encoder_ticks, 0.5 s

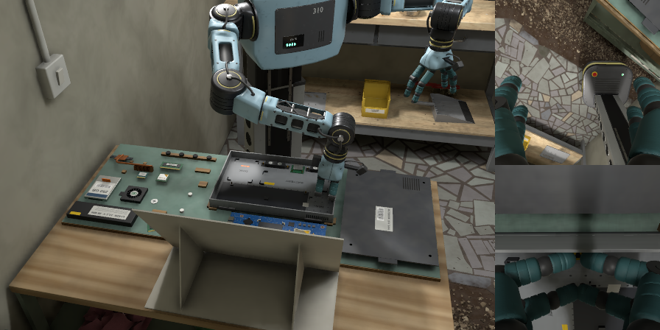R joints 74 24 -92 79 77 -87 91, 505 -113 27, -8 -11 -99, 83 -56 0, 3, tips 19 -9 109, 19 10 109, -19 6 108, -19 -6 108. L joints 96 71 -86 121 -84 97 -39, 414 270 219, 0 0 -100, 0 -100 0, 112, tips 19 66 131, 19 -66 131, -19 -66 131, -19 66 131. Torso joints 738. Base. Camera 1407 -665 925, -75 27 -60, 36 93 -3
2891,2322,1003,2949,2922,1060,3081,3,19,-9,109,19,10,109,-19,6,108,-19,-6,108,3145,2852,1068,3429,1096,3151,1607,112,19,66,131,19,-66,131,-19,-66,131,-19,66,131,738,0,0,2048

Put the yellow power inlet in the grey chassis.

2890,2321,1003,2947,2922,1060,3079,11,19,-14,109,19,15,109,-19,10,108,-19,-10,108,3145,2851,1068,3428,1096,3152,1606,112,19,66,131,19,-66,131,-19,-66,131,-19,66,131,738,0,0,2048
